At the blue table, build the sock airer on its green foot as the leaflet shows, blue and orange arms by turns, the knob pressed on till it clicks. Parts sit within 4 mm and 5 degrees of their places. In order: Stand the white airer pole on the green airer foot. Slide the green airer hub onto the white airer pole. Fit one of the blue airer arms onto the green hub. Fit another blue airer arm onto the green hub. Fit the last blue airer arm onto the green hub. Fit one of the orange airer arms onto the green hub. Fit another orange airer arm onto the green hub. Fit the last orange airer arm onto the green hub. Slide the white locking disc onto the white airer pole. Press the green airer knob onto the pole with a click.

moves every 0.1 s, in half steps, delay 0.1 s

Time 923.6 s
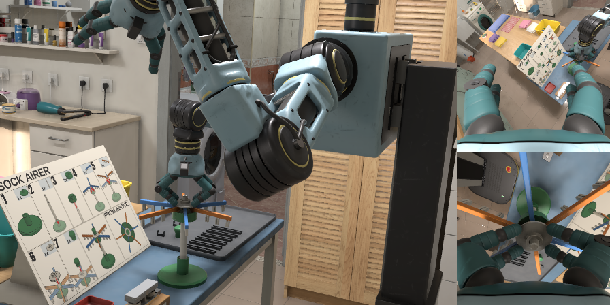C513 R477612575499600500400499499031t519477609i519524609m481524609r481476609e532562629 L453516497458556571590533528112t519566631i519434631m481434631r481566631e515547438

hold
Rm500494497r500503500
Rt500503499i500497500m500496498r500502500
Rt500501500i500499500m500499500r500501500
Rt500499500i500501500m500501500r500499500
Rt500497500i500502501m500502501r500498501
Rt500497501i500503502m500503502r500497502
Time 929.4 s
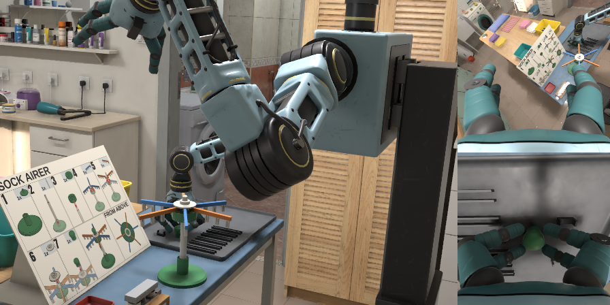C513 R470654639500600500409500542021t519482609i519519609m481518609r481481609e540567636 L453516497458556571590533528112t519566631i519434631m481434631r481566631e515547438

Rt500505500i500495500m500495500r500505500
Rt500505500i500495500m500495500r500505500
Rt500505500i500495500m500495500r500505500
Rt500505500i500495500m500495500r500505500
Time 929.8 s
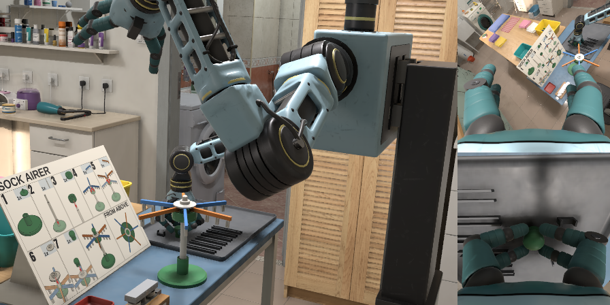C513 R470654639500600500409500542010t519488609i519513609m481513609r481486609e540567636 L453516497458556571590533528112t519566631i519434631m481434631r481566631e515547438

Rt500505500i500495500m500495500r500505500
Rt500505500i500495500m500495500r500505500
Rt500505500i500495500m500495500r500505500
Ri500495500m500494500r500505500
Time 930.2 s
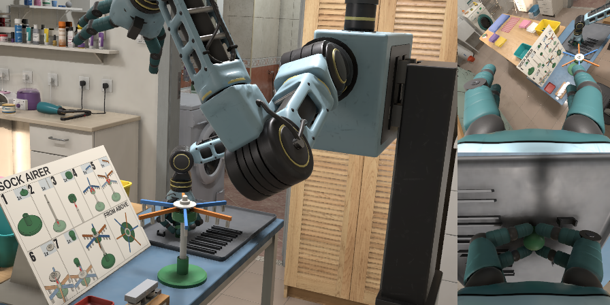C513 R470654639500600500409500542000t519492610i519509610m481509610r481491610e540566636 L453516497458556571590533528112t519566631i519434631m481434631r481566631e515547438

Rt500503497i500496497m500496497r500504497
Rt500508494i500489492m500489491r500511492
Rt500511490i500484486m500484485r500516486
Rt500511490i500484485m500483484r500516485
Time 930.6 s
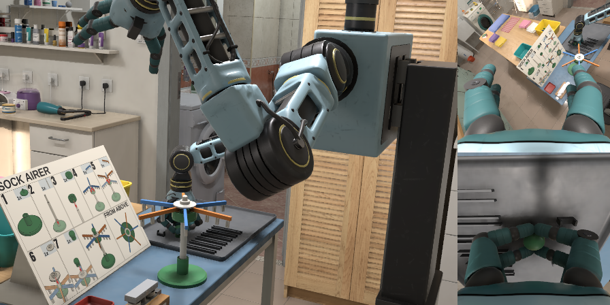C513 R470654639500600500409500542000t519495608i519506608m481506609r481495608e540567636 L453516497458557571590533528112t519566631i519434631m481434631r481566631e515547438

Rt500510491i500485486m500485486r500514487
Rt500510492i500486487
Rm500485487
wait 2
R503484500
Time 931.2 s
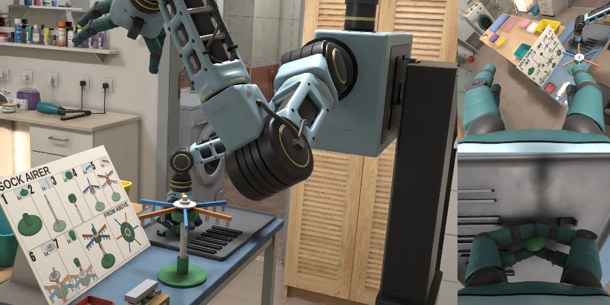C513 R470654639500600500409500542000t519495608i519506608m481506608r481495607e540567636 L453516497458556571590533528112t519566631i519434631m481434631r481566631e515547438

R503466497
R506434484e521488544
R510408466
R513384443498502499500
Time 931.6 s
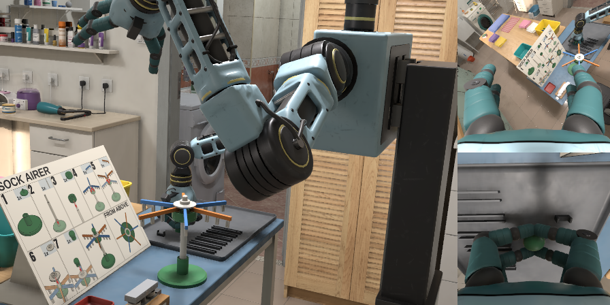C513 R470646637499600500409499542000t519495608i519506608m481506608r481495607e543565642 L453516497458556571590533528112t519566631i519434631m481434631r481566631e515547438

R518370426498504499500
R520362417498506499500
R521358413
R521358413498506499500e487472513
